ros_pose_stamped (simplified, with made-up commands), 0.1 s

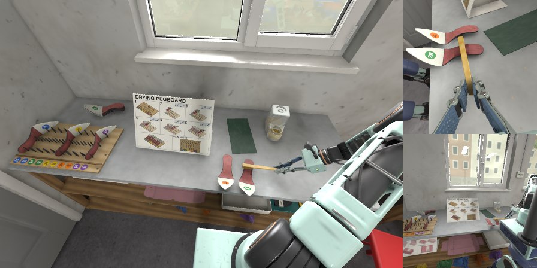R 430 -192 51, 5 69 -72, 100 -6 0, 13. Base. Head 6 49. Camera -4 143 762, 66 7 -75, 10 -99 0
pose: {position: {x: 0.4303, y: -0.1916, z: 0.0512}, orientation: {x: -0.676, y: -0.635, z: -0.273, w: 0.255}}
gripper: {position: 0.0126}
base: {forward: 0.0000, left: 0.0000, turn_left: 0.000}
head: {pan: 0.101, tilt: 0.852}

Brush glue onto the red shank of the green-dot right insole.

pose: {position: {x: 0.4294, y: -0.1909, z: 0.0517}, orientation: {x: -0.674, y: -0.637, z: -0.272, w: 0.257}}
gripper: {position: 0.0086}
base: {forward: 0.0000, left: -0.0002, turn_left: 0.000}
head: {pan: 0.098, tilt: 0.850}
